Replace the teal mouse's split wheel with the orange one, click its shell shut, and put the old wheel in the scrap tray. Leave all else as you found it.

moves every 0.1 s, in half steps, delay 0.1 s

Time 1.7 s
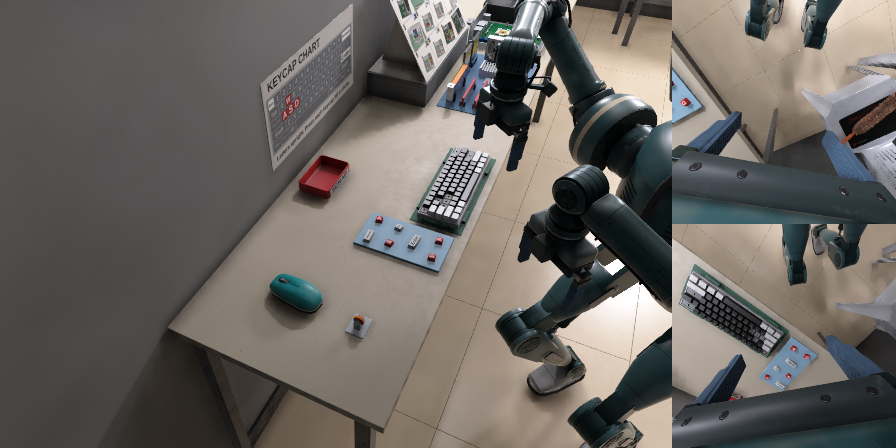C545 R581673468500600500539501408110e613624536 L589688392500600500538500408110e634654337

hold
B504500499
B513498498
B526497496
B539495494
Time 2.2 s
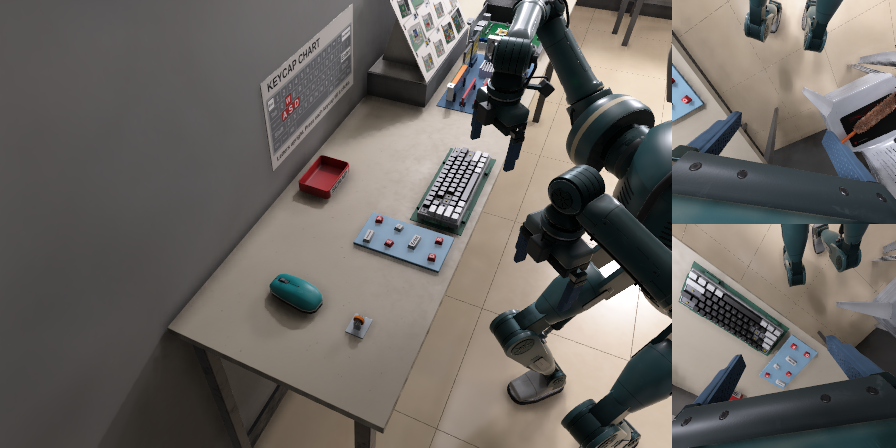C545 R578673468499600500538501408110e611624536 L586688392500600500538500407110e632654336

B549494493
B556493492
B560493491
B561492491
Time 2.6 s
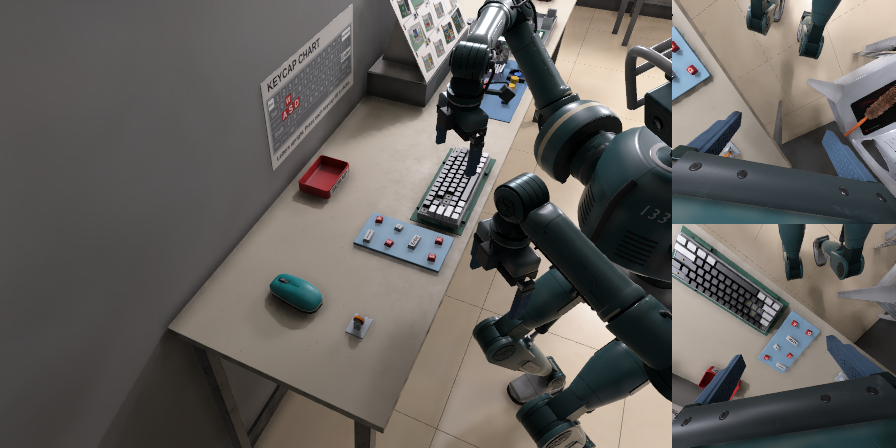C545 R557673464500600500536501407110e594624532 L563688388500600500536500407110e610654332

B559493491
B555493491
B547494492
B537495494
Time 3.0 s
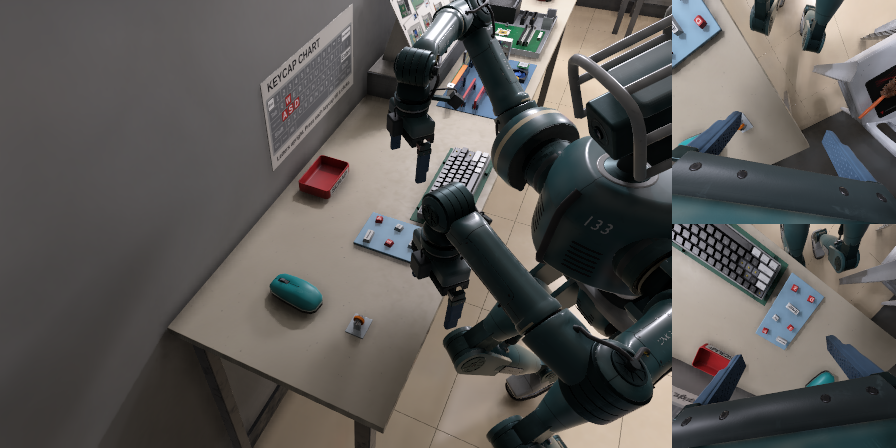C545 R530673460500600501533500406110e566624527 L534689384501600500533500406110e576654326

B526497497
B513499499
hold
hold
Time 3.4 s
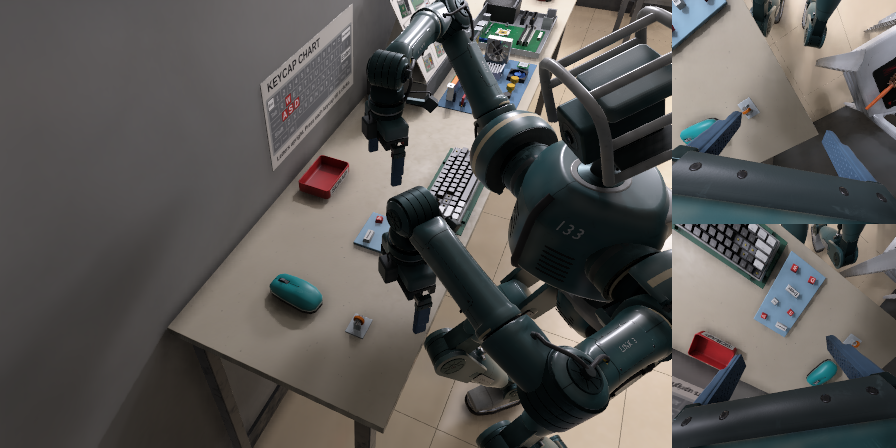C545 R523673459500600501533500405110e560624525 L526689383501600500532500405110e568654325

hold
hold
hold
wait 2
R498500502500502500500
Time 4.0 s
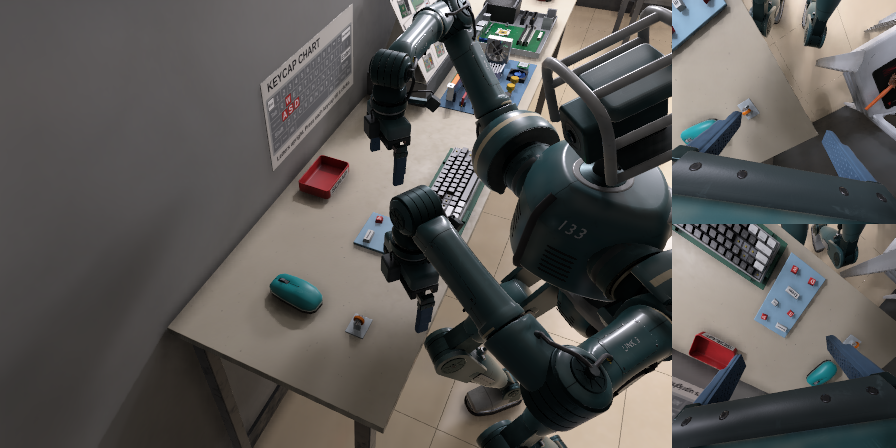C545 R523673460500600500533501405110e560624525 L527688383500600500532500405110e568654325

R495498507498504500500
R492496515494510501500
R489494525492514501500e515512522
R486494530490518501500e521514525
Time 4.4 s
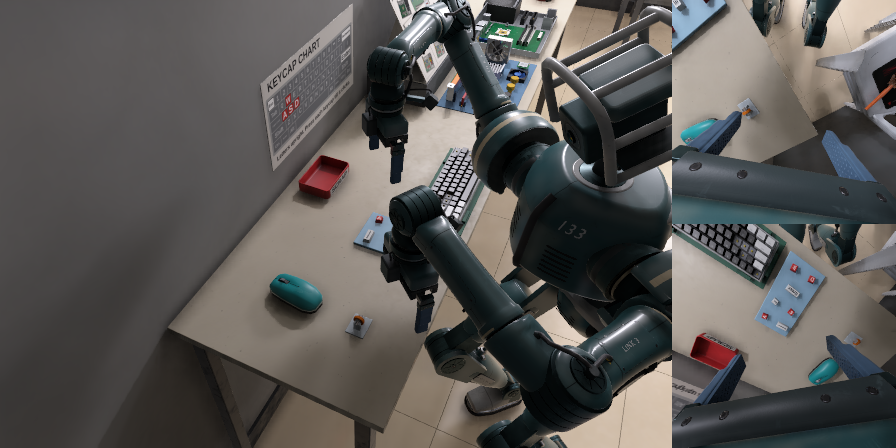C545 R522672461500600498529498404110e561626527 L527689383500600500532500405110e568654325

R483492536488522500500e522522531
R480494544486526500500e521532537
R479498550482528500500e523540541
R479502552480530497500e523546541
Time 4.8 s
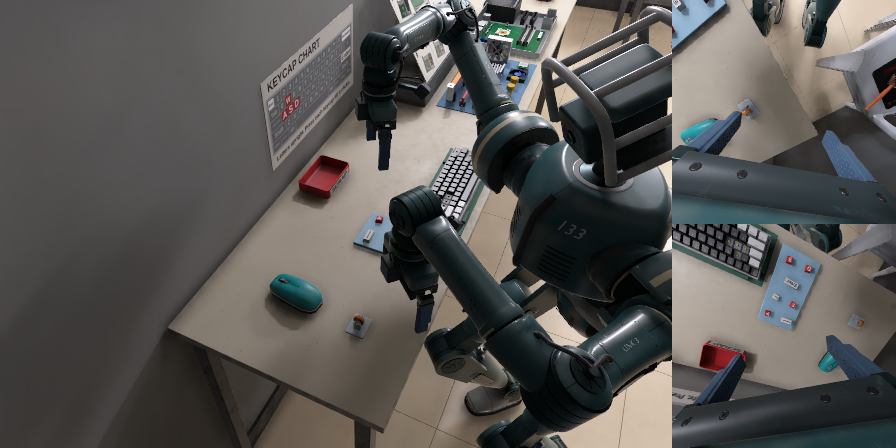C545 R519671469498599489512489401110e565631534 L527689383500600500532500405110e568654325

R479508552478530495500e521552541
R479514550475530492500e517560541
R480522546473530490500e511568538
R478530539474528486500e504576533
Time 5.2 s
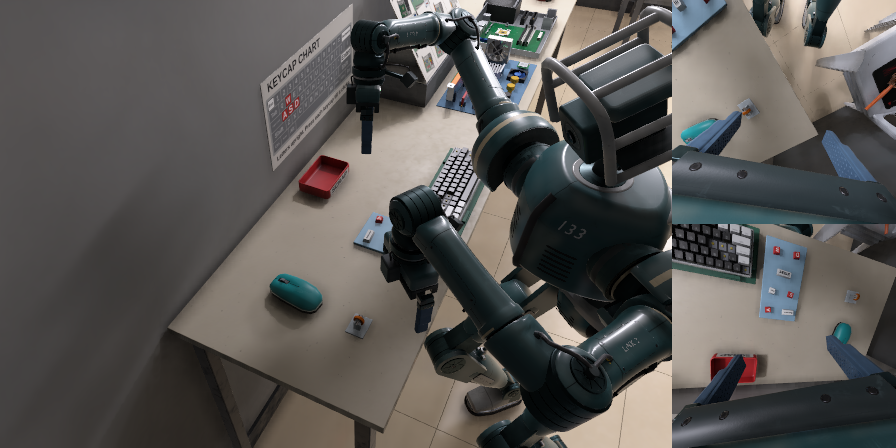C545 R514672481497596472489472405110e570643544 L527688383500600500532500405110e568654325

R478536529472526484500e496578526
R476542515472522482500e487582518
R476548499474516480500e475582509
R476552485477512479500e465580501
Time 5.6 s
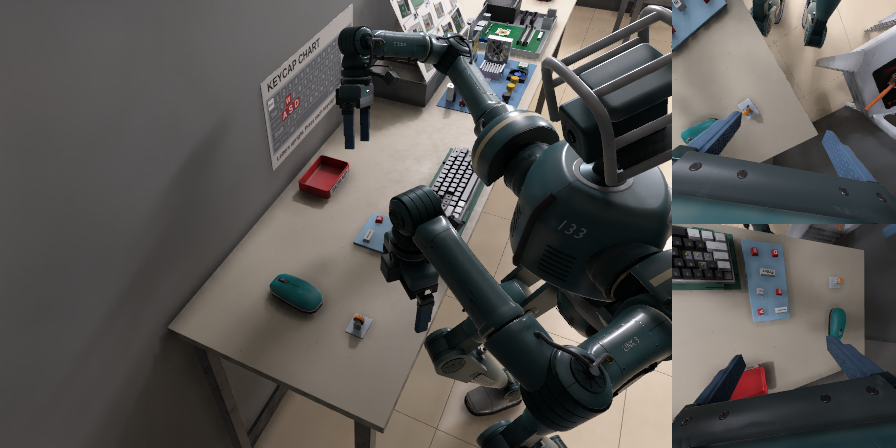C545 R508681488501586449464453419110e567665550 L527689383500600500532500405110e568654325

R476550468479508479500e457578490
R477546450481502479500e446572478 Le500500500
R479544434485498478500e436560469
R481534421491494481500e433548460
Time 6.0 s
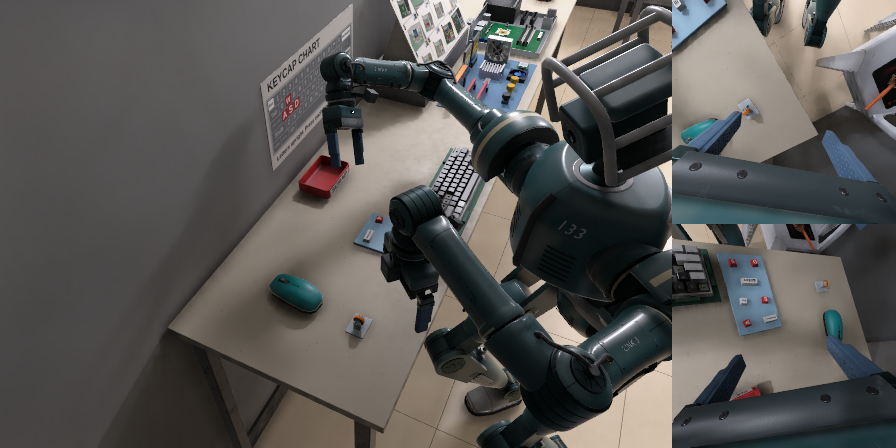C545 R503692480512576436453447429110e556681546 L527688383500600500532500405110e568654325

R483530415497492481500e428534452
R486528413504490482500e427518445
R486524413512492486500e428506440
R485520419520494489500e432496436
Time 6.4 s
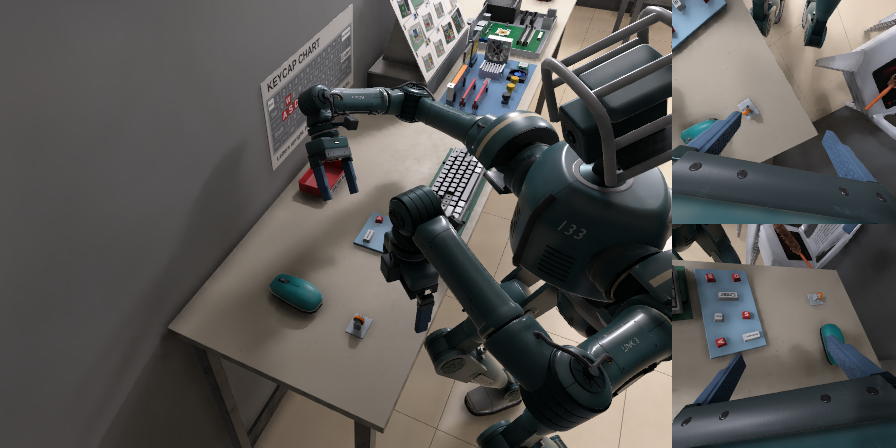C545 R499698463525572435450453427110e543686537 L527689383500600500532500405110e568654325

R484518425525498493500e437488433
R483514433531500498500e445478434
R484510441532502500500e450468435
R485504447532504504500e458462438
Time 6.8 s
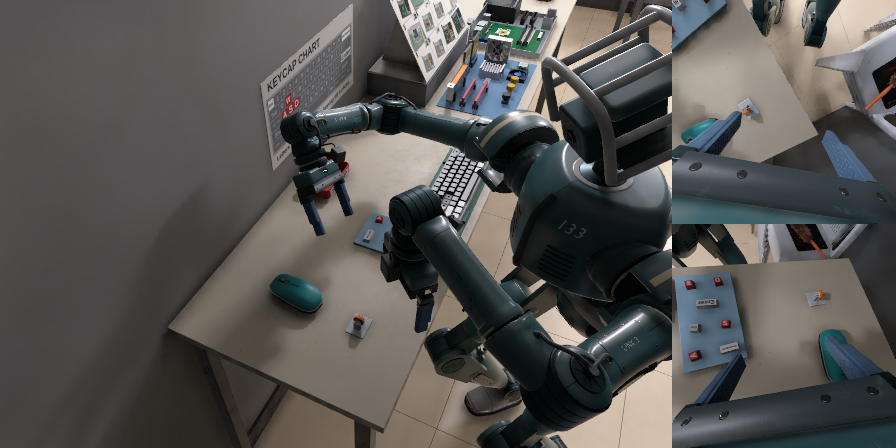C545 R496702447532581451449471419110e529683522 L527688383500600500532500405110e568654325

R486500456531504508500e466458443
R485496462531506510500e473456446 Le502500500
R484494470529506512500e479460449
R485492478524506513500e484462455
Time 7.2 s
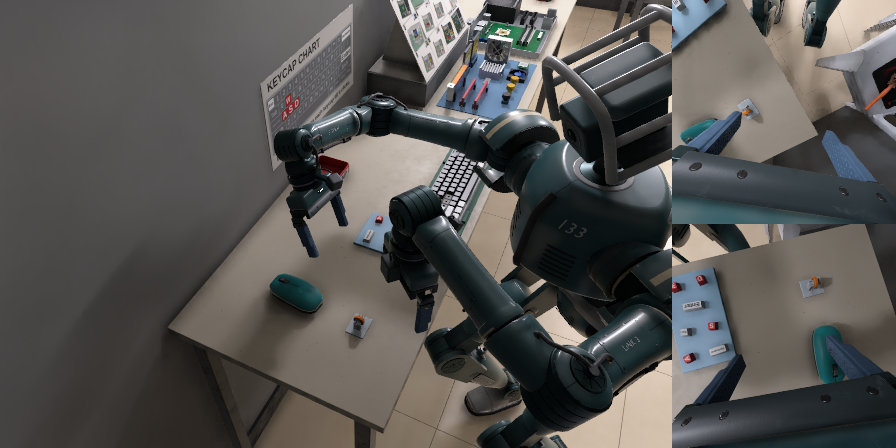C545 R492703436526593473447491416110e520672506 L527689383500600500532500405110e568654325

R488490482520506513500e491464466
R490490486517506510500e495470475
R491494491513504508500e497478479
R495496495507502505500e498488488
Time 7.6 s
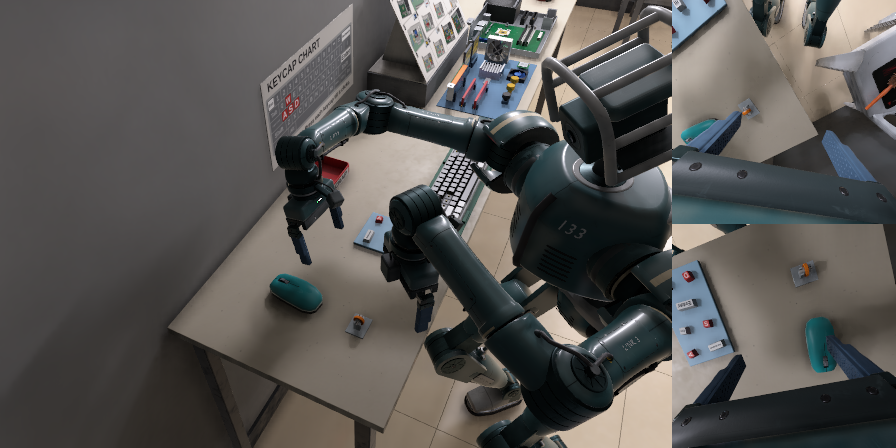C545 R489701432517598487444499417110e518665500 L527688383500600500532500405110e568654325

R496496497504502503500
hold
hold
hold
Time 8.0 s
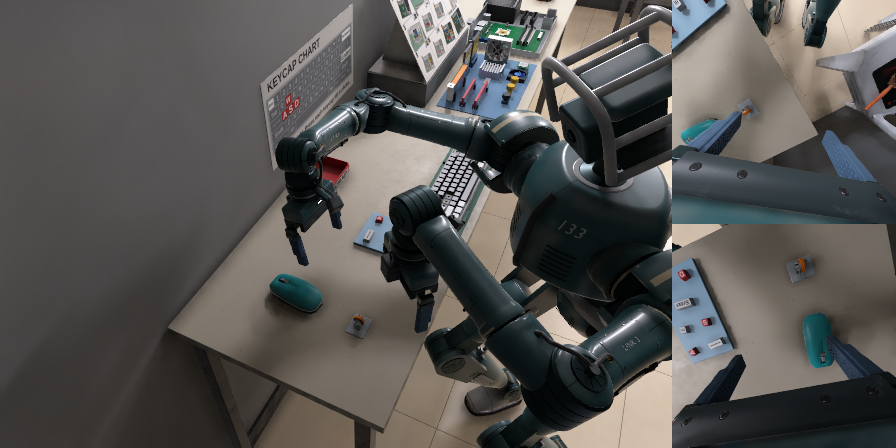C545 R488700432516598489443500418110e518665499 L527689383500600500532500405110e568654325

hold
R498502498500500500460 L494504503500502502466
R496504497500500500460 L486508510501506506500e499494504
R490506497500498500460 L475514517503512510500e499488508
R486508496500498500460 L464518523502518514500e494496511
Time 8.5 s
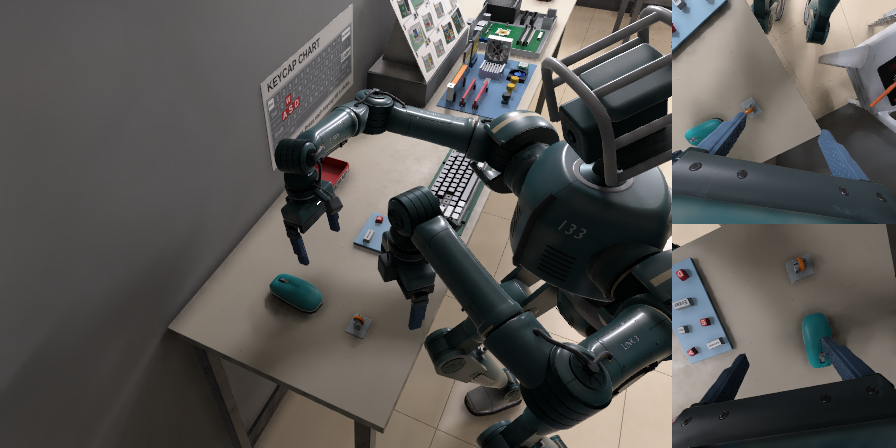C545 R487701431516598489443500418091e518665498 L524690385496600501528502404089e568653326

R481510493500500500460 L456524528501522518500
R479510493500500500460 L451528534503524523500
R479510493500500500460 L449530535505526523500
R479510493500500500460 L447530535505526523500
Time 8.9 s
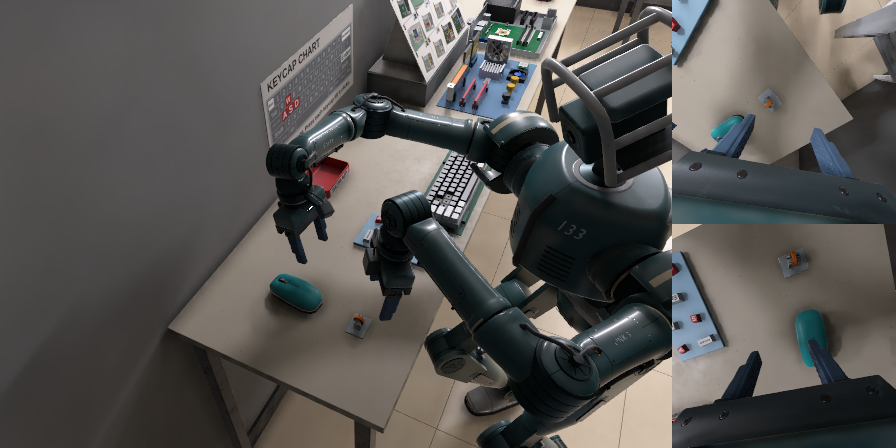C545 R484703430516598489443500418059e517666495 L515695391483598504512506401076e566654328

R479510493500500502460 L447528535503526523500
R478510495500500502460 L448528537503524523500
R479512493500500500463 L448528537505524525500
R477512493 L449528535505526525500
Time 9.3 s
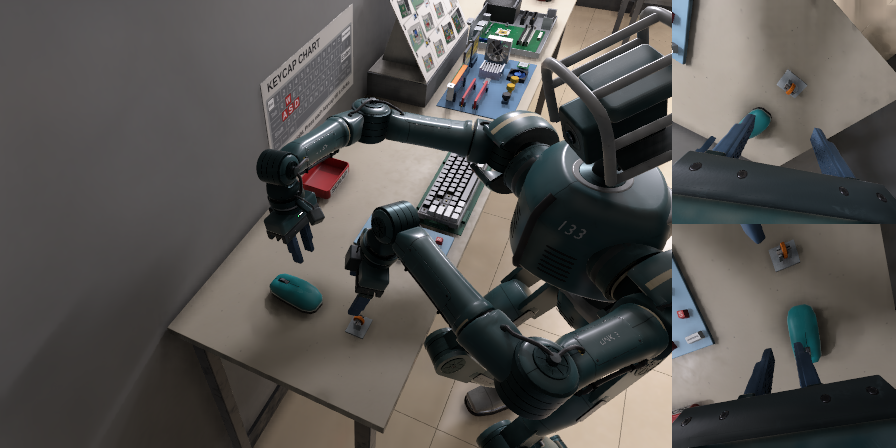C545 R479705429516598489443500418023e516666492 L503702399468594511491509401076e562660332

R479510493 L449528535503526523500
R479510493 L448526537503526523500
R479512493 L448526537505524523500
R479512493 L451528536505524523500
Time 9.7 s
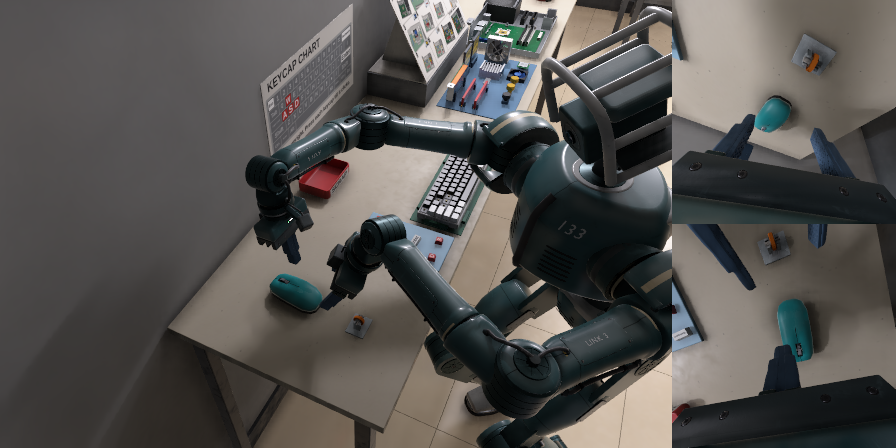C545 R474707427516598489443500418000e515667487 L492708407456587521470508405076e560666335

R479510493 L451528536503526523500
R479510493 L451526536503526523500
R480510495 L457524532503522521500
R484508496 L464520527503518519500
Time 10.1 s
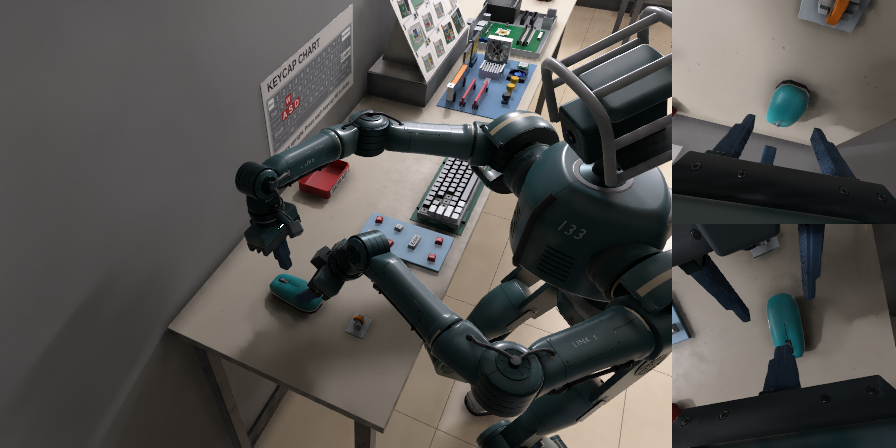C545 R469710426516598489443500418000e515668482 L481714415447578532451503413076e557673339

R488506496 L473514520502514512500
R492504497 L484508512503508508500
L493502507501504504500
hold
